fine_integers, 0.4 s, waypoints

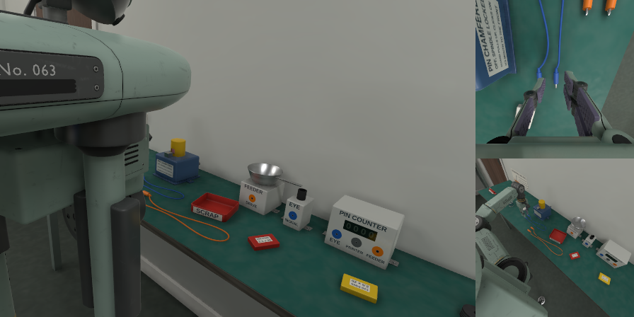R 697 340 64, 0 0 -100, -98 19 0, 34. Base. Camera -141 -387 472, 89 33 -31, 38 -92 11
69669,33968,6374,-19929,24256,-8,3361,0,0,0

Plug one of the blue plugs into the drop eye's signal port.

69319,33763,1382,-20005,24194,-5,3361,-8,13,0
